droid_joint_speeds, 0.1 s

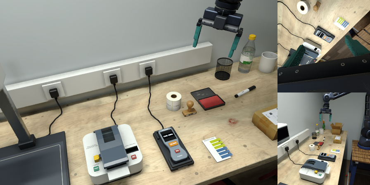R joints -26 3 -1 107 11 66 66, 641 200 378, 0 19 -98, -71 -70 -13, 110. Camera 44 634 756, 76 -21 -62, -31 -95 -6

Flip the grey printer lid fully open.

[-0.14, 0.03, 0.13, 0.07, -0.11, -0.19, 0.11, 0.00]
